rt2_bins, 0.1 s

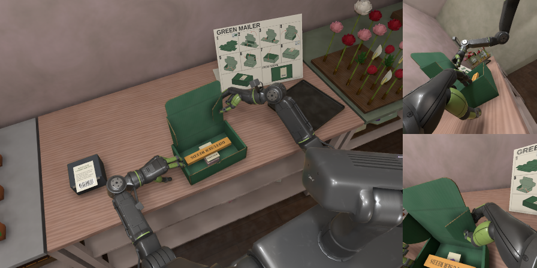R 628 -99 988, 6 81 -58, 100 -7 0, 11, tips 15 37 123, 24 62 124, 6 63 124, -10 42 59, -22 41 54. L 520 160 885, 6 -64 -76, -5 76 -65, 66, tips 15 -7 125, 24 -87 126, 6 -88 125, -10 -40 66, -22 -39 59. Base. Camera -9 271 1806, 55 -24 -80, -47 -88 -6

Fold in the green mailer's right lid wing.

0 128 128 128 128 128 128 254 128 128 128 128 128 128 128 128 128 128 128 128 128 129 127 128 128 128 128 128 128 121 128 128 128 127 128 127 128 129 128 128 128 128 128 128 128 128 128 128
